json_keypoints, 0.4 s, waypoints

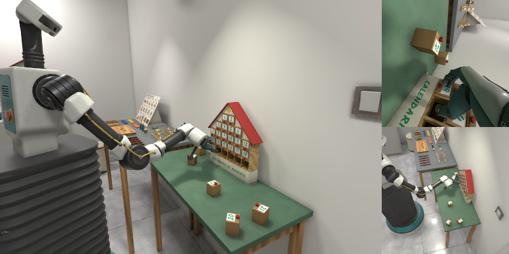R 690 -361 93, 77 -35 -54, 41 91 -1, 52, tips 14 13 124, 24 80 125, 6 80 125, -10 41 66, -21 39 60. Base. Camera -272 -952 506, 77 59 -24, 61 -79 -2
{"arm": {"points": [598.2, -319.5, 158.3, 675.4, -394.2, 93.8, 704.8, -328.6, 93.0], "thumb": [14.4, 13.2, 124.2], "index": [23.6, 80.2, 125.5], "middle": [6.3, 80.0, 124.9], "ring": [-9.7, 40.7, 65.6], "little": [-21.0, 38.7, 59.9]}, "base": [0.0, 0.0, 0.000]}

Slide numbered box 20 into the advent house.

{"arm": {"points": [567.9, -314.3, 163.1, 640.6, -391.6, 96.4, 675.1, -327.7, 99.5], "thumb": [14.6, 13.2, 124.3], "index": [23.6, 80.5, 125.8], "middle": [6.3, 80.9, 125.5], "ring": [-9.8, 40.9, 65.0], "little": [-20.8, 38.6, 60.0]}, "base": [0.2, 0.0, 0.000]}
